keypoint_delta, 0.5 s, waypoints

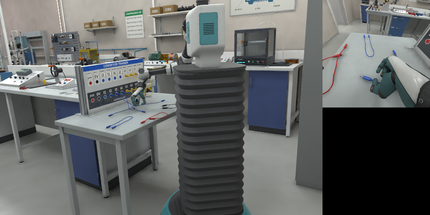R -165 436 1789, 29 87 -39, -81 0 -59, 8, tips 17 31 107, 18 63 108, 7 44 74, -10 40 66, -21 39 59. Base. Camera 1256, -1 25 97, 100 6 0

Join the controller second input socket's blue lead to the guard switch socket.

R513538483497500500505500504t500499500i500500500m500499500r500500500l500500500 B500500500
